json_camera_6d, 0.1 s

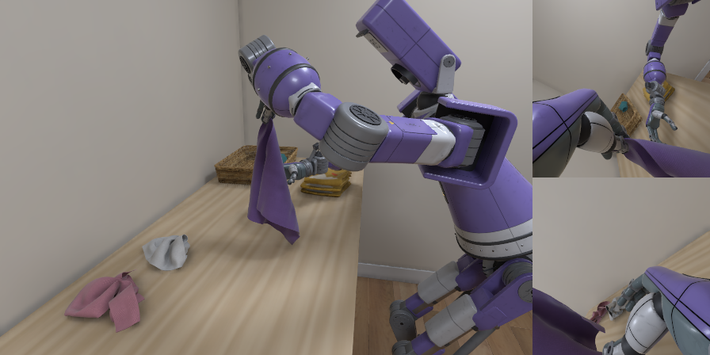R 43 12 1177, -28 45 -85, -96 -6 28, 56, tips 15 11 125, 21 82 126, 4 82 126, -12 82 122. L 3 -158 953, -19 76 62, -42 51 -75, 0, tips 13 -46 125, 20 -54 126, 3 -50 125, -13 -47 122. Base. Camera 1333, -3 -95 -30
{"right": {"position": [0.043, 0.012, 1.177], "rotation": [-0.073, -0.892, -0.447, -0.958, -0.063, 0.281], "gripper": 0.056, "thumb": [0.015, 0.011, 0.125], "index": [0.021, 0.082, 0.126], "middle": [0.004, 0.082, 0.126], "ring": [-0.012, 0.082, 0.122]}, "left": {"position": [0.003, -0.158, 0.953], "rotation": [0.888, 0.404, -0.220, -0.417, 0.507, -0.754], "gripper": 0.000, "thumb": [0.013, -0.046, 0.125], "index": [0.020, -0.054, 0.126], "middle": [0.003, -0.050, 0.125], "ring": [-0.013, -0.047, 0.122]}, "base": [0.000, 0.000, 0.000]}

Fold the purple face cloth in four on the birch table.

{"right": {"position": [0.034, 0.018, 1.164], "rotation": [-0.088, -0.899, -0.429, -0.912, -0.100, 0.397], "gripper": 0.055, "thumb": [0.015, 0.011, 0.124], "index": [0.021, 0.082, 0.126], "middle": [0.004, 0.082, 0.125], "ring": [-0.012, 0.082, 0.122]}, "left": {"position": [0.003, -0.158, 0.953], "rotation": [0.888, 0.404, -0.220, -0.418, 0.507, -0.754], "gripper": 0.000, "thumb": [0.018, -0.070, 0.114], "index": [0.019, -0.039, 0.120], "middle": [0.005, -0.043, 0.122], "ring": [-0.013, -0.047, 0.122]}, "base": [0.000, 0.000, 0.000]}
